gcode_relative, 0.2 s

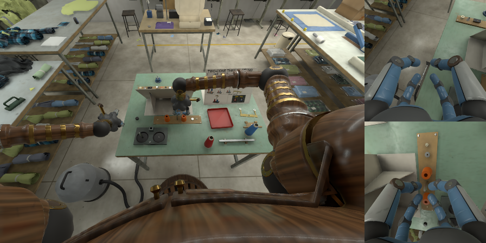R 626 -112 151, 16 -5 -99, -55 83 -13, 30, tips 0 -26 178, 24 0 177, 0 23 177, -24 0 177. L 651 369 148, 70 17 -70, 63 -60 48, 44, tips 0 32 179, 32 0 179, 0 -32 179, -32 0 179. Base. Head -11 58. Camera 104 -11 871, 51 -10 -85, -20 -98 0

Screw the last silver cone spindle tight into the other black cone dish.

T1 G91 G1 X13.9 Y26.4 Z-1.0 A1.4 B5.2 C-3.3 S27.8
T1 M100 (index) 1.3 0.0 0.3
T1 M100 (ring) -1.3 0.0 0.3
T2 G91 G1 X7.0 Y10.4 Z-6.9 A-0.6 B-3.8 C1.8 S44.4
